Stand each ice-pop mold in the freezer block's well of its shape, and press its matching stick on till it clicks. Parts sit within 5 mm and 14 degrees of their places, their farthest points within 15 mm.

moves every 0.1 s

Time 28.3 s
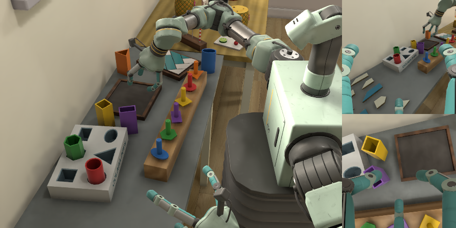C540 R473689530456588515577529557067t500459646i536521646m464521647e542649572 L504660375440514579571465560142t500582647i571459647m429459647e593687298

R545496551502510499500
R545496551502510499500
R544496551501510500500
R544496551501510500500
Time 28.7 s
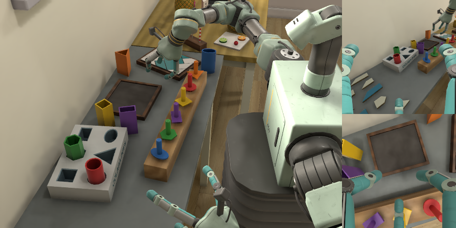C540 R488688548458588522583527548067t500459646i536521646m464521647e562650580 L504660375440514579571465560142t500582647i571459647m429459647e593686298

R544496551501510500500
R544496550502510499500
R544496550502510499500
R544496550502511500500
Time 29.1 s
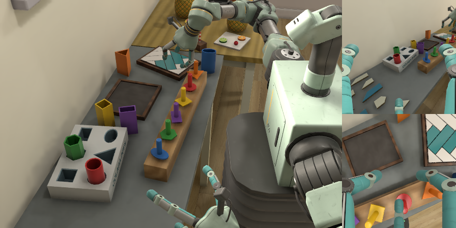C540 R504687566462588528589526538067t500459646i536521646m464521647e583653583 L505660375440514579571465560142t500582647i571459647m429459647e592686298

R544496551501511500500
R545495551501510500500
R545495551502510500500e548510491
R545496550502510500500
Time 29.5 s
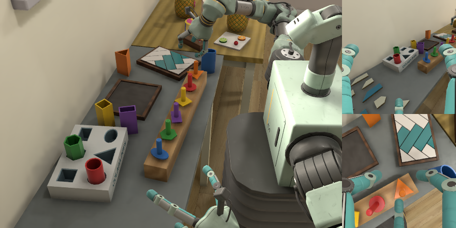C540 R519686584465587534593526527067t500459646i536521646m464521647e602656581 L505660375440514579571465560142t500582647i571459647m429459647e592686298

R544497550502510500500
R543500550502511499500
R542504548502511499500e532508489
R534516539502511500500e525511490
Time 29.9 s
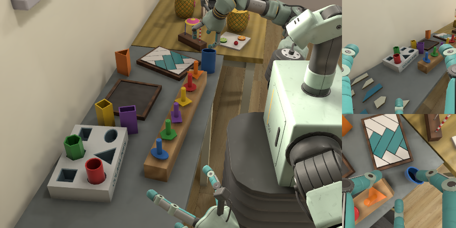C540 R534687602471587540596525515067t500459646i536521646m464521647e616658577 L505660375440514579571465560142t500582647i571459647m429459647e592686298

R526527528502510500500
R515528515501508500500
R507523507501505500500
R502513502
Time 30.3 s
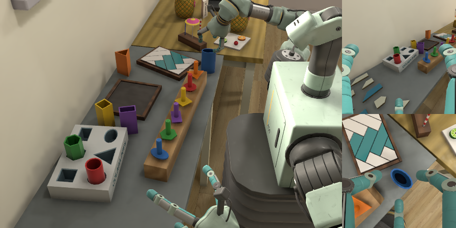C540 R539696608475586543597525507067t500459646i536521646m464521647e622662575 L504660375440514579571465560142t500582647i571459647m429459647e592687297

hold
R501500499500501500500
hold
hold
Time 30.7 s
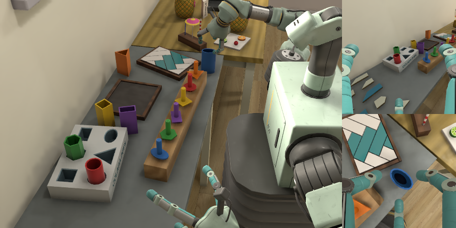C540 R539697608475586544597525506067t500459646i536521646m464521647e622662575 L504660375440514579571465560142t500582647i571459647m429459647e592687297

R501503499
R501509499
R500516501499499500500
R499520503
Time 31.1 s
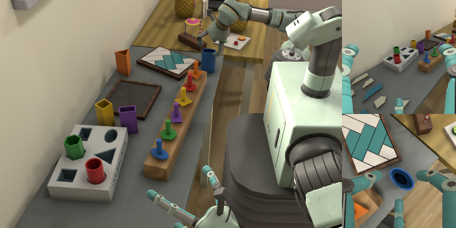C540 R539701608475587543597525506067t500459646i536521646m464521647e622663575 L504660375440514579571465560142t500582647i571459647m429459647e592687297

R498522505
R497523506
R497519506e499509500
R498515504
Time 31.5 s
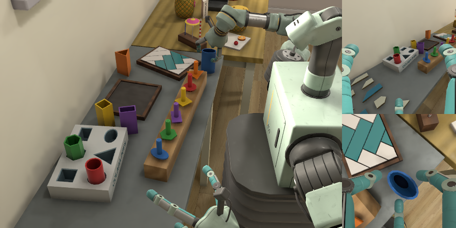C540 R538709610475587543597525507067t500459646i536521646m464521647e622665575 L504660375440514579571465560142t500582647i571459647m429459647e592687297

R500508502
hold
hold
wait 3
R500498499
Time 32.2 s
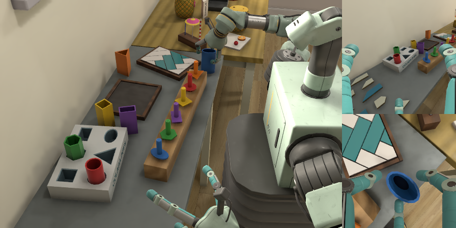C540 R538711611475587543597525507067t500459646i536521646m464521647e622666575 L504660375440514579571465560142t500582647i571459647m429459647e592687297

hold
hold
R501499499
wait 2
R501500500t500504500i496497500m504497500
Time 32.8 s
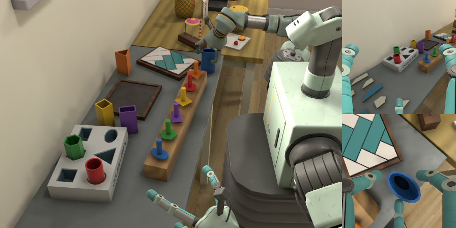C540 R538711611475587543597525507067t500459646i536521646m464521647e621666575 L504660375440514579571465560142t500582647i571459647m429459647e592687297

R501500500501501501500
R501500501t500504500m504498500
Rt500504500i496498500m505498500
Rt500504500i496498500m505498500
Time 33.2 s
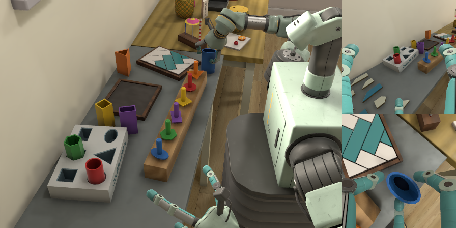C540 R537711611474586544597526506056t500464646i531518646m469518647e621666575 L504660375440514579571465560142t500582647i571459647m429459647e592687297

Rt500504500i496498500m504497500
Rt500504500i496498500m504497500
Rt500504500i496498500m504497500
Rt500504500i496498500m505498500
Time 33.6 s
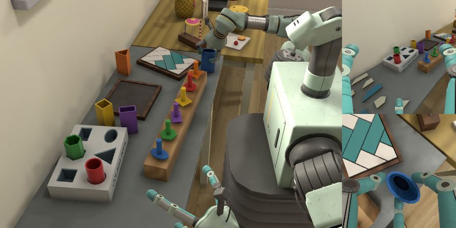C540 R537711611474586544596526506048t500468646i528516647m472515647e621666575 L504660375440514579571465560142t500582647i571459647m429459647e592687297

R501498499t500501500i497498499m503499499
R501493499500499500500t500506498i491495496m509495496
R501484499500498500500t500511496i485491494m515491493
R501469500500494500500t500513496i483491494m517491493
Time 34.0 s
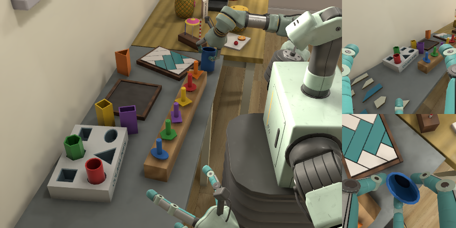C540 R537708611474586543596525507043t500470646i526516646m475512645e622666575 L504660375440514579571465560142t500582647i571459647m429459647e592687297

R502454500500491499500e501488501
R502442500500488499500i484490494m514496495e498487502
R501436498500486499500i484488493
R496435493500484500500
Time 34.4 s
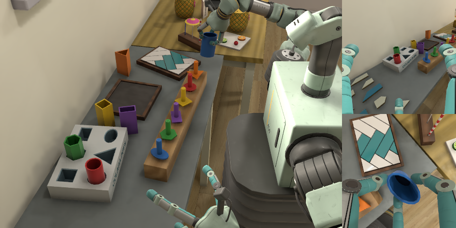C540 R537688611469587539595525522041t500471646i526516646m476512645e621661575 L504660375440514579571465560142t500582647i571459647m429459647e592686298

R491439486500483499500
R482448475500482499500e478484508
R475458464500481499500i484488493m514497495
R468472455500481500500
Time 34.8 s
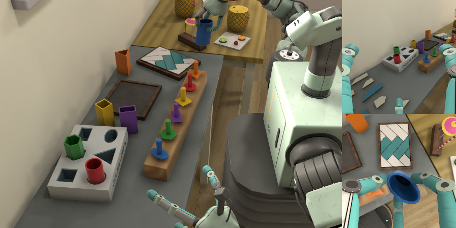C540 R530671601462587531588524542041t500471646i527516646m477512645e615655578 L505660375440514579571465560142t500582647i571459647m429459647e592687298

R465482451500481500500
R463493448499482499500
R463498448499483499500t500510496i484488493m513498495
R462502447499485499500
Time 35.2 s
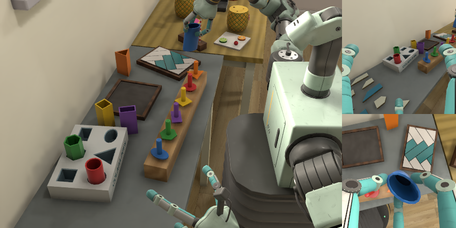C540 R517669583457588522577523560041t500471646i527515646m477512645e603652581 L504660375440514579571465560142t500582647i571459647m429459647e592687297

R462503447500485500500
R462503447500485500500i485488494m513498496
R463503447500485500500
R463503447499486500500
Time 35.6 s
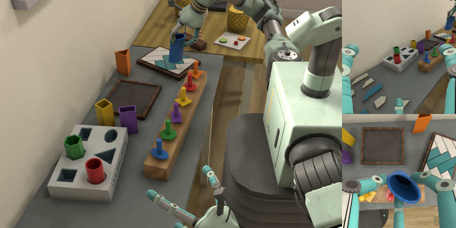C540 R503670564454588514565522573041t500471646i528515646m478513645e588652583 L504660375440514579571465560142t500582647i571459647m429459647e592687298

R462503448499486500500
R462503448499485500500e446499494
R462503448500485500500e446498492
R462503448500485500500
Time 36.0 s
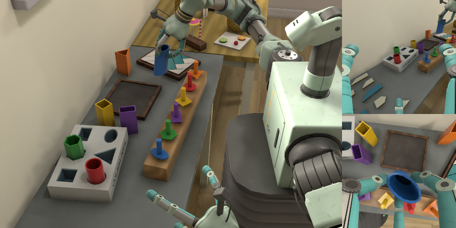C540 R489672546453588505551522583041t500471646i528515646m478513645e569652581 L504660375440514579571465560142t500582647i571459647m429459647e592687298

R462503447500485500500
R462504447500485499500
R462504447500486499500i483489493m512498496
R462503448500486500500
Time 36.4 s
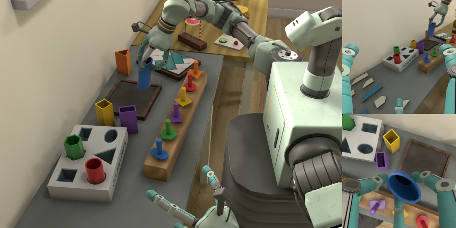C540 R475674527454589497536522591041t500471645i528515646m478513645e548651575 L504660375440514579571465560142t500582647i571459647m429459647e592687298

R462503448499485500500
R463503448499485500500
R463504448499485500500
R463505448500485500500
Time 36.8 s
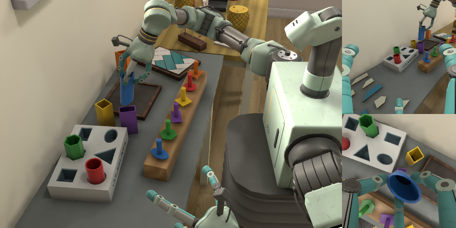C540 R461675508456589488519522596041t500471645i528515646m478513646e531651565 L504660375440514579571465560142t500582647i571459647m429459647e592687298

R463508450500485500500t501510497m511498497
R467516455500484500500
R472525462499484500500
R481535473499485500500t501510496i483488492
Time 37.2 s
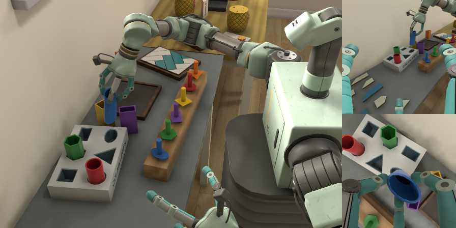C540 R449682492460590480500522598041t500471646i528515646m478513646e518654554 L504660375440514579571464560142t500582647i571459647m429459647e592687298

R488539484499487500500
R495534493500490500500
R498525498500493501500
R501513500
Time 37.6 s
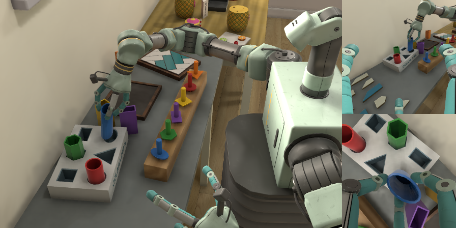C540 R447694489463589475489522597041t500471645i528515646m478513646e516661551 L504660375440514579571465560142t500582647i571459647m429459647e592687298

Rt501509497i484488493m510499496
hold
hold
hold
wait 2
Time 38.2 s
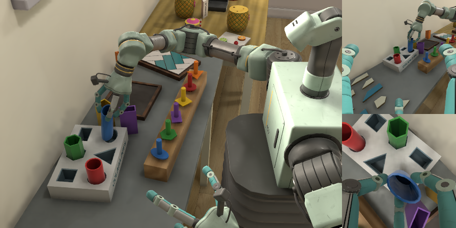C540 R447695489463589475488522597042t500471645i528515646m478513646e516662552 L504660375440514579571464560142t500582647i571459647m429459647e592687298

R501499502
hold
hold
hold
R501499501500500497500
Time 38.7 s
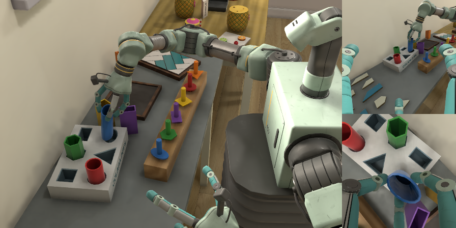C540 R447695489463589475488522597042t500471645i528515646m478513646e516663552 L504660375440514579571465560142t500582647i571459647m429459647e592687298

R501499501501501495500
R501500500501501492500
R500502500502502491500
R500508500502501493500
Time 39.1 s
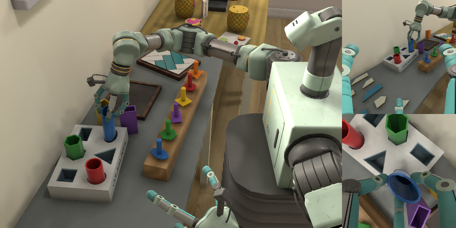C540 R447696489471593477492522597042t500471645i528515646m478513646e514660549 L504660375440514579571465560142t500582647i571459647m429459647e592687298

R501514500501501496500
R502522501
R502527501
R501526502
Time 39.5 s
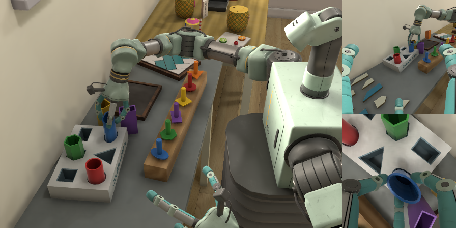C540 R447704489473594478493521597042t500471645i528515646m478513646e514663548 L504660375440514579571465560142t500582647i571459647m429459647e592687298

R501521501
R501512501
hold
hold
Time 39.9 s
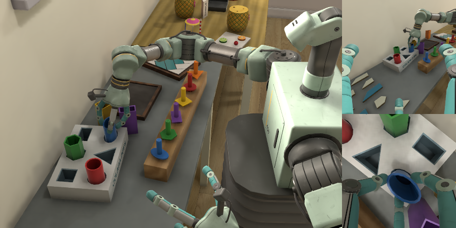C540 R447708489473594477493521597042t500471645i528515646m478513646e514667549 L504660375440514579571465560142t500582647i571459647m429459647e592687298

hold
Rt500505499i491494497m505500499
R501498501t500499500i499500500m500499500
R501497501t500499500i501501500m499501500
R501495500t500497500i502501500m498502500
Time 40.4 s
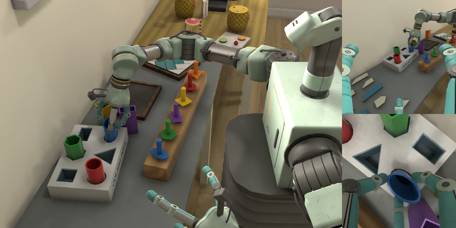C540 R447708489473594478493521597044t500469646i529516646m477513646e514667549 L504660375440514579571465560142t500582647i571459647m429459647e592687298

R501490500t500497500i503501500m497503500
R501482500t500493500i505503500m492505500
R501468502500502501500t500495500i504503500m492504500e497485498
R502457507501504501500t500496500i502502500e498478500
